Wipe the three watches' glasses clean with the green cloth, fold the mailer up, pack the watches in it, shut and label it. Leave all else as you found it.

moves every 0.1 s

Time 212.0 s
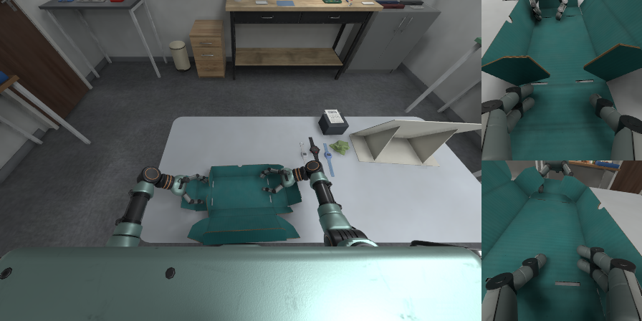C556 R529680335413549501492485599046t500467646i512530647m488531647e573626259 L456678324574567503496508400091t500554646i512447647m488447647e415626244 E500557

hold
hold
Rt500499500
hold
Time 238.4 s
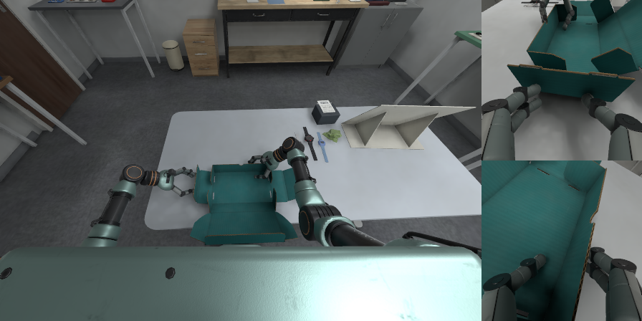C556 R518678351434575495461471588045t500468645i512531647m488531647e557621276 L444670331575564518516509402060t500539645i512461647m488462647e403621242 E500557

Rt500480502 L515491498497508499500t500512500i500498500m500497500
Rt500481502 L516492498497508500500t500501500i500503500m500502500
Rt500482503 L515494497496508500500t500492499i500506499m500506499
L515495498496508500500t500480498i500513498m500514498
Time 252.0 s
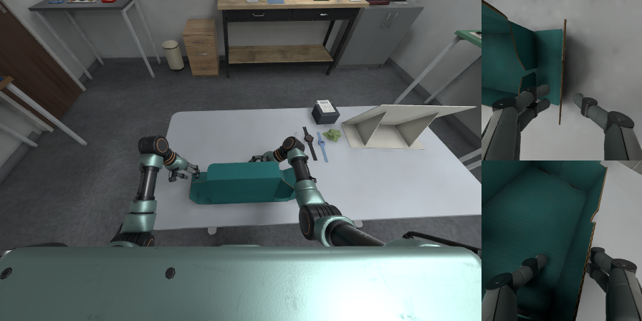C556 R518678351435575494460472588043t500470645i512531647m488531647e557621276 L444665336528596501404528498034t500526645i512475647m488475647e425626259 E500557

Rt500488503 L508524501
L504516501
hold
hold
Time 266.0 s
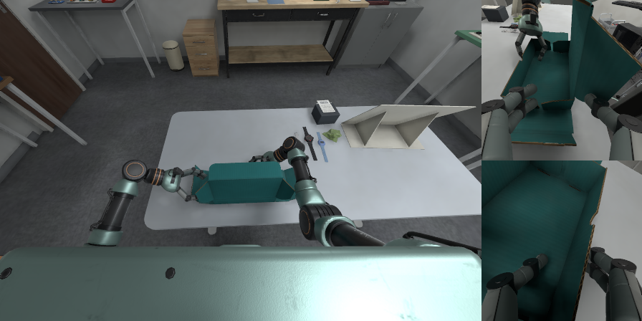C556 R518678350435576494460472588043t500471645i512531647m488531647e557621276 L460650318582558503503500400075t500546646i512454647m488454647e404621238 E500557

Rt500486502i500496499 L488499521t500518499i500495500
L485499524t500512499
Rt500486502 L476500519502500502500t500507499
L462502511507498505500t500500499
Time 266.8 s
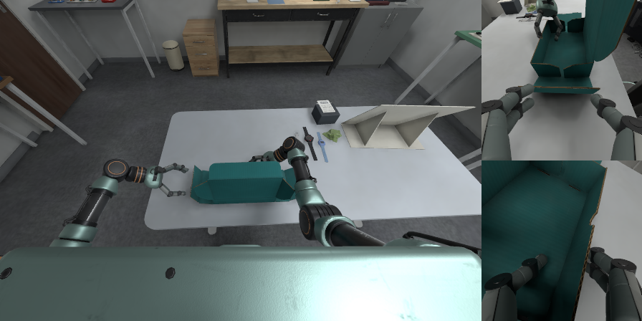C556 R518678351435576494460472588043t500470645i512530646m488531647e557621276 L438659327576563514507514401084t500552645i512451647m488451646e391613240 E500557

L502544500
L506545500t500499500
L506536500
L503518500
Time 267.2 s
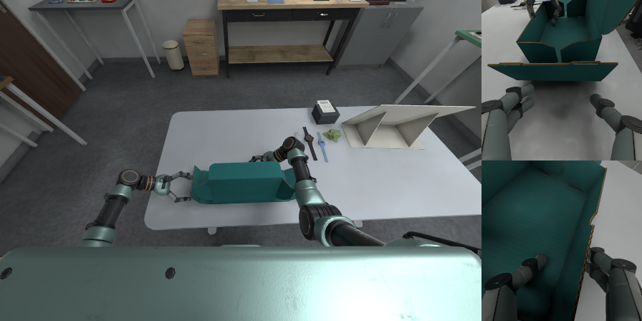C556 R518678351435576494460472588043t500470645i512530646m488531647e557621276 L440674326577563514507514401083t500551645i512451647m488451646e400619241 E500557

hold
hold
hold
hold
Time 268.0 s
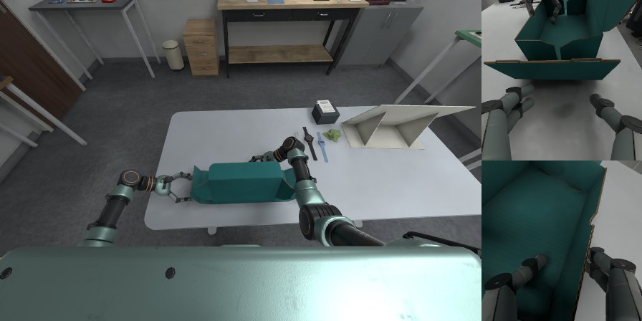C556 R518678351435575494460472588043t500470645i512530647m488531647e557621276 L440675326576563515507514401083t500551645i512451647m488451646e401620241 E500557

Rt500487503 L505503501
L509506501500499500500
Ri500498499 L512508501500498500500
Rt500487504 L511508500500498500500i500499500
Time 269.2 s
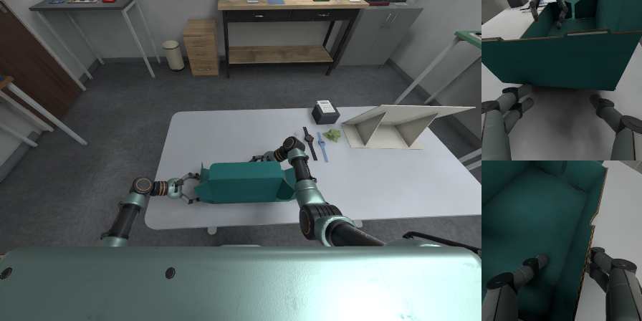C556 R519678351435576495460472587043t500471645i512531647m488531647e557621277 L451676327575561525516520403085t500551645i512448645m488450646e409623235 E500557

Ri500496499 L512492501502505501500i500503502
L511492501502505501500
Rt500485502 L511492501502506501500i500504502
L511492501502507501500
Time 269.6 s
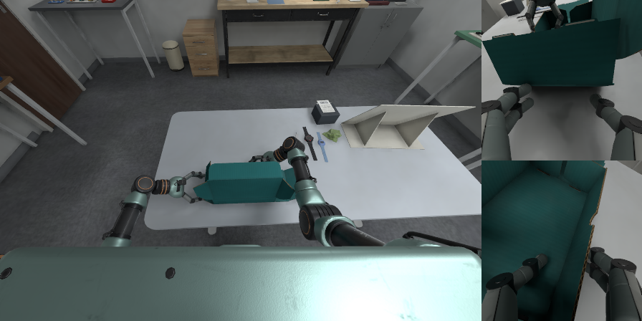C556 R518678351435576494460472588043t500470645i512530647m488531647e557621276 L455672326576561524510525404085t500551645i512448647m488450646e410624234 E500557

L512492501503508501500i500505501
L512492501503508500500t500501500
L511491501503507500500
L510492500503506501500
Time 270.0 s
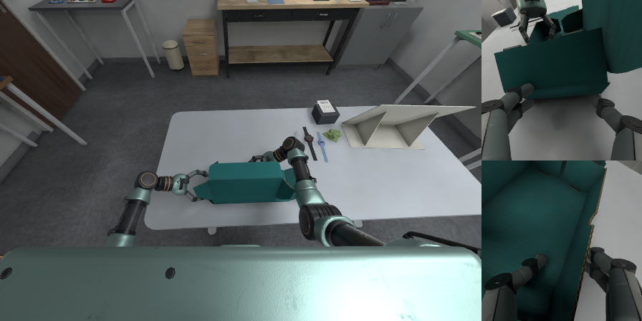C556 R518678351435575495461472588043t500470645i512530646m488531647e557621276 L460669326578560520502529404084t500551645i512451647m488450646e412625236 E500557

L507496500502505501500i500502500
Rt500487503
Li500501499
hold
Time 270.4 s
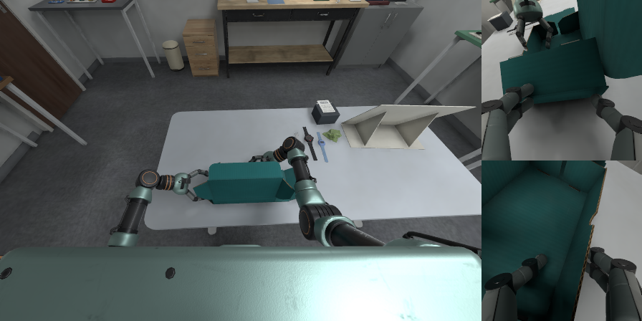C556 R518678351435575494460472588043t500470645i512530646m488531647e557621276 L461668326578560518498531405084t500552645i512451647m488450646e414626237 E500557

L500500501500500500500t500502500i500498499m500497500
L502498500502500500500i500497500
L505495499505502500500t500503500i500495500m500495500
Ri500498500 L510494499507506500500t500503500m500495500
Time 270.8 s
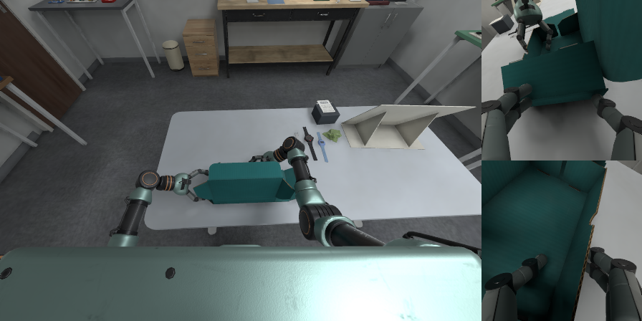C556 R518678351435576494460472588043t500470645i512530646m488531647e557621276 L462667326578559519496535407090t500554646i512447647m488446646e414626236 E500557

L513494500507510501500i500497500m500496500
L514495501505514503500t500503500m500499500
L514497502503516506500t500502500m500501500
L512499502501516509500t500501500
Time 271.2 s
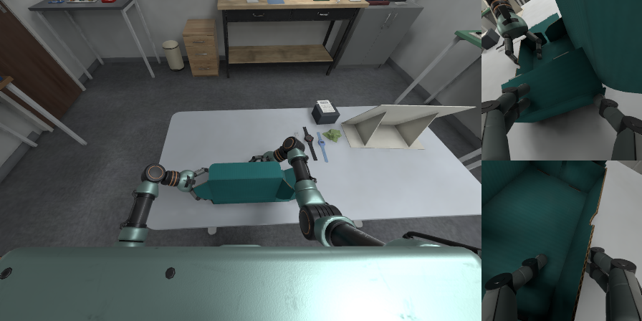C556 R518678351435576494460472588043t500470645i512531647m488531647e557621276 L468665325577563508476541412094t500556646i512446647m488445646e419627240 E500557

L511501501500515511500t500498500i500502500m500503500
L509503501499513512500t500491501i500505501m500505501
L507504501499511511500t500484500i500511501m500511501
L504503501499506507500t500478499i500515500m500516501
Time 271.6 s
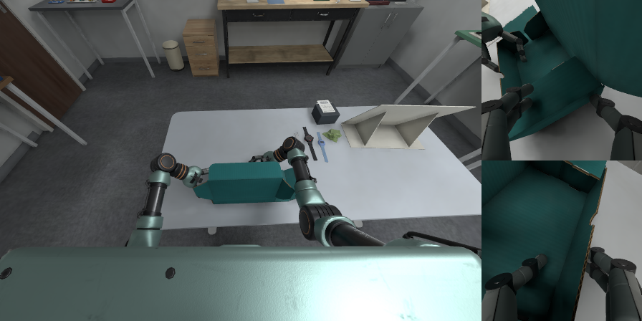C556 R518678351435575494461472588043t500470645i512531647m488531647e557621276 L471666325567574495455535418081t500549646i512453647m488450647e429629248 E500557

Lt500483499
Lt500490500i500504500m500508500
Lt500496500i500496500m500501500
Lt500499500i500493500m500498499
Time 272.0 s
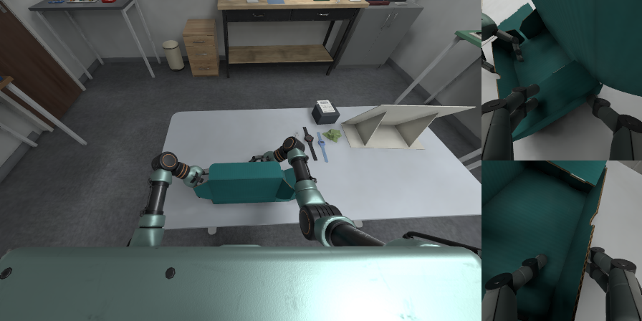C556 R518678351435576494460472588043t500470645i512531647m488531647e557621276 L471666325566575494453534418071t500546646i512459647m488457647e431629249 E500557

Lt500501500i500493500m500496500
Lt500502500i500494500m500495500
Lt500503500m500496500
Li500497500m500497500
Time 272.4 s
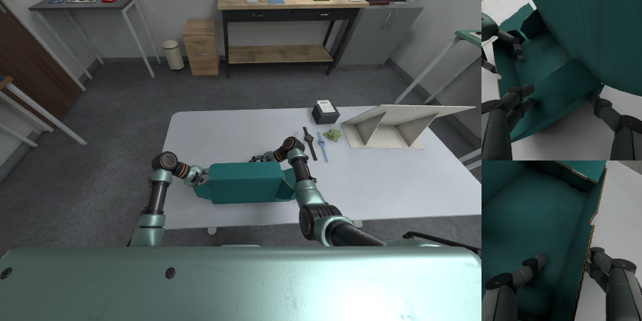C556 R518678351435575494460472588043t500470645i512531647m488531647e557621276 L471666325566575494454534418080t500549646i512452647m488452647e431629250 E500557

Lt500502500
Lt500502500i500498500m500498500
Lt500502500
L501502501499501501500
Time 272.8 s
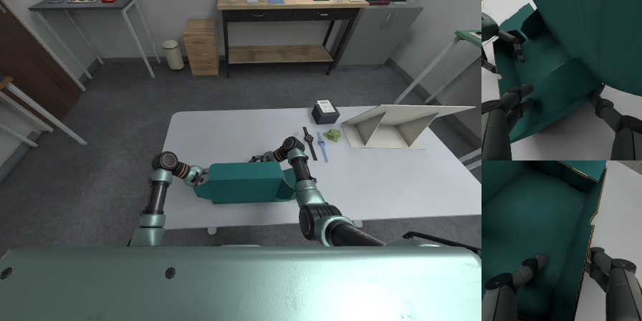C556 R518678350435575494460472588043t500470645i512531647m488531647e557621276 L471666325566575494454534418084t500550646i512450647m488450647e431629250 E500557

L502504501500504505500
L503505501500505509500t500497500i500503500m500504500
L503506501500506510500
L503506503500506510500t500499500i500504500
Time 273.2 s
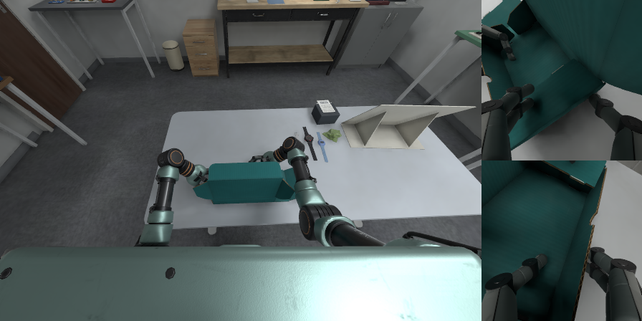C556 R518678351435575494461472588043t500470645i512531647m488531647e557621276 L472668325556582490444529423081t500549645i512452647m488450647e437629252 E500557

L502507503501506509500t500501500i500504499m500505500
Ri500497499 L501507503501507508500m500505500
L500508504502507506500i500504500m500505500
L500508505504508505500i500505500m500499500
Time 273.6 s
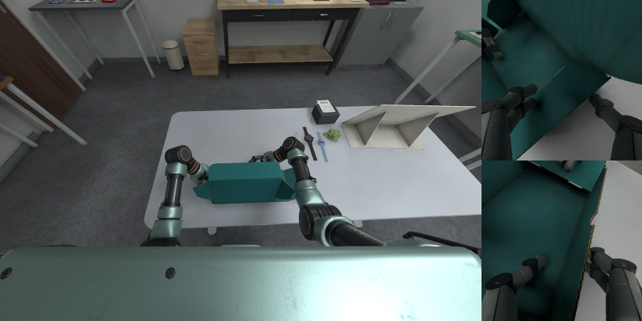C556 R518678350435575494461472588043t500470645i512531646m488531647e557621276 L472671327547588488434525429078t500550646i512456647m488455647e443629255 E500557

L500508504505508505500i500505500m500498500
L500507504506508504500i500505500
Ri500497500 L500507505507509503500i500505500
L499507504508510502500i500505500
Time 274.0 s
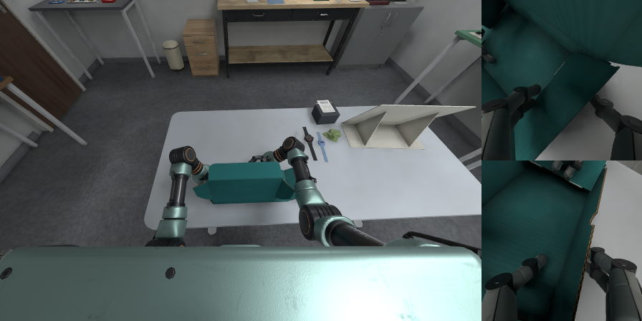C556 R518678350435575494461472588043t500470645i512531647m488531647e556621276 L472674328541591491424528441076t500550646i512462647m488452646e447628255 E500557

L499506504509511501500i500505500
L499505504509511501500t500492500m500505500
L499504505510512502500
L499503505510513501500t500492500i500502500m500506501
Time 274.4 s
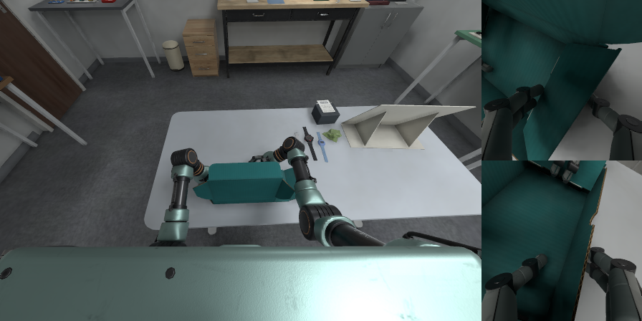C556 R518678350434575494461472588043t500470645i512531647m488531647e557621276 L472676330538592497415533458066t500544646i512466647m488455646e449628253 E500557

L498503504509513501500t500494499i500504499m500506500
L497503503507511500500t500495500i500505500m500506500
L498503502504506500500t500495500i500506500m500506500
Lt500496500i500507500m500506500
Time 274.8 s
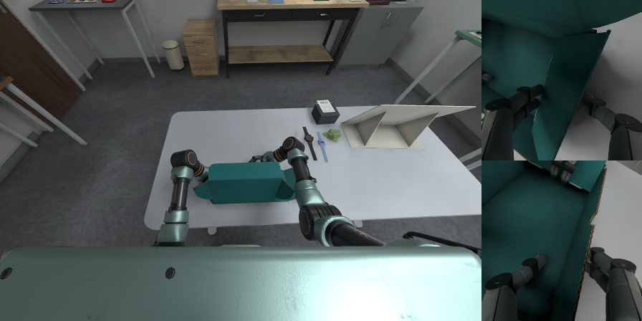C556 R518678350434575494461472588043t500470645i512531647m488531647e556621276 L472676331538592500411537472058t500538645i512467647m488460647e448629252 E500557

hold
L498501500i500507499
Ri500497499 Lt500499500
hold
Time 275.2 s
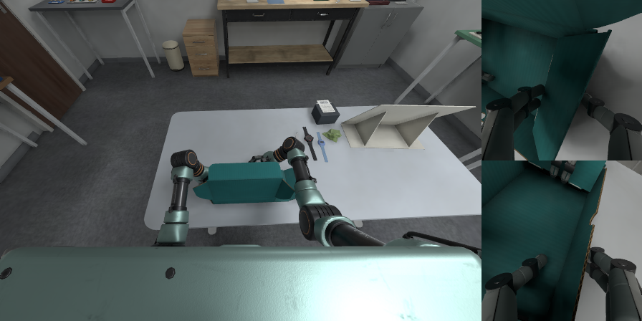C556 R518678350434575494461472588043t500470645i512531647m488531647e556621276 L472676331538592500411537472055t500536645i512468647m488461647e448629252 E500557

hold
hold
hold
hold
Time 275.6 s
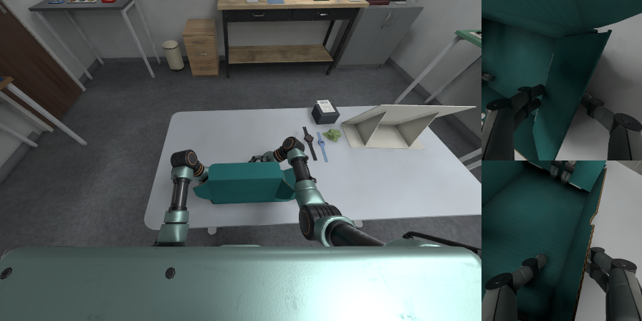C556 R518678350434575494461472588043t500470645i512531646m488531647e556621276 L472676331538592500411537472054t500536645i512468647m488461647e448629252 E500557

hold
hold
hold
hold
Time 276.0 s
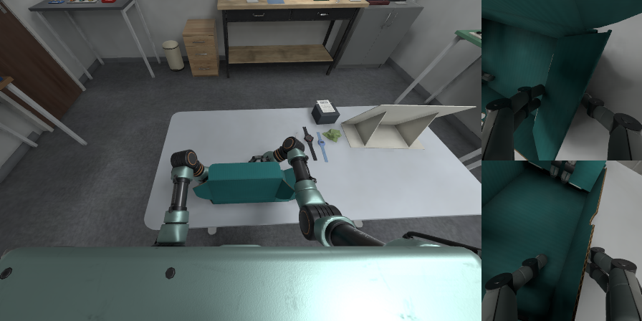C556 R518678350434575494461472588043t500470645i512531646m488531647e556621276 L472676331538592500411537472054t500536645i512468647m488461647e448629252 E500557

hold
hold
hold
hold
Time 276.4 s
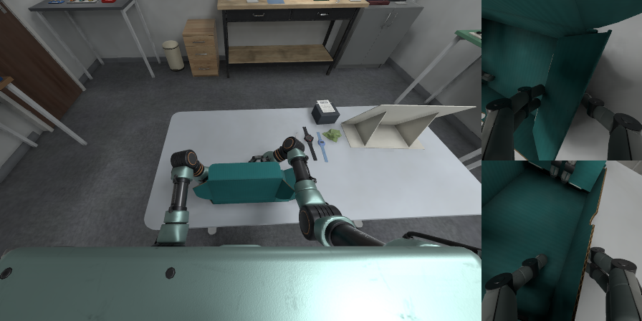C556 R518678350434575494461472588043t500470645i512531646m488531647e556621276 L472676331538592500411537472054t500536645i512468647m488461647e448629252 E500557

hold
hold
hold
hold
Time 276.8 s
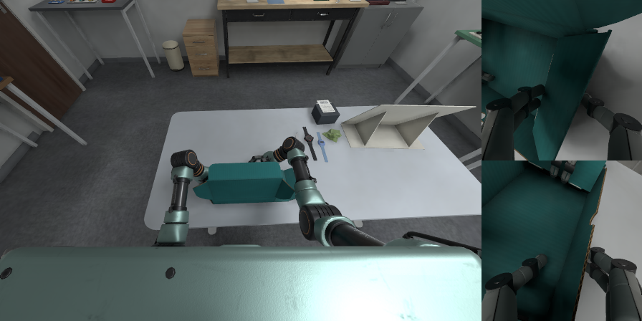C556 R518678350434575494461472588043t500470645i512531646m488531647e556621276 L472676331538592500411537472054t500536645i512468647m488461647e448629252 E500557

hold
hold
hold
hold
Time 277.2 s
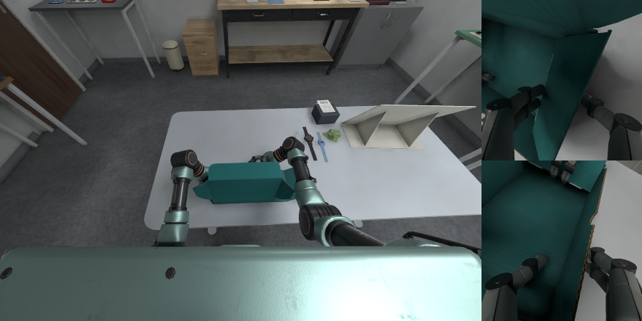C556 R518678350434575494461472588043t500470645i512531646m488531647e556621276 L472676331538592500411537472054t500536645i512468647m488461647e448629252 E500557

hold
Ri500496500
hold
hold
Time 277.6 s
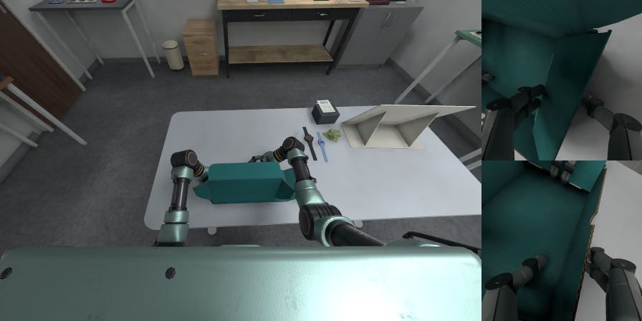C556 R518678350434575494461472588043t500470645i512530647m488531647e556621276 L472676331538592500411537472054t500536645i512468647m488461647e448629252 E500557

hold
hold
L498501500500501501500
Ri500497499 L498501501501502501500
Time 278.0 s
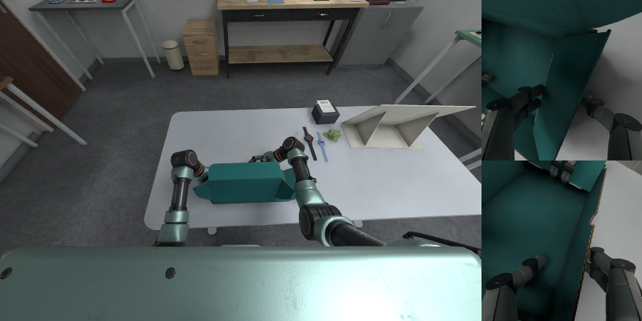C556 R518678350434575494461472588043t500470645i512530647m488531647e556621276 L472676331538593500411537473054t500536645i512468647m488461647e449629252 E500557

L497502501501503501500
L497502501501503500500
L497502501501503500500
L497501501501502500500
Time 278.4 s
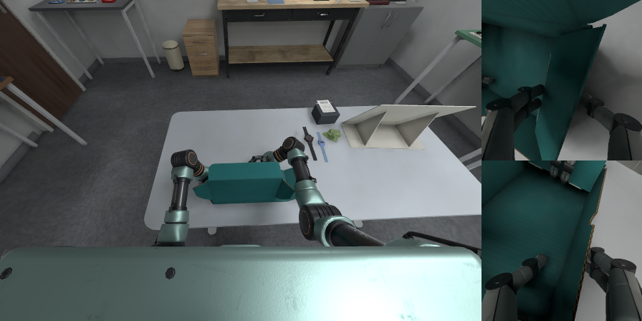C556 R518678350434575494461472588043t500470645i512530647m488531647e556621276 L472676331538593501410537478054t500536645i512468647m488462647e448629252 E500557

L497501501501503501500
L497501501501503501500
hold
hold
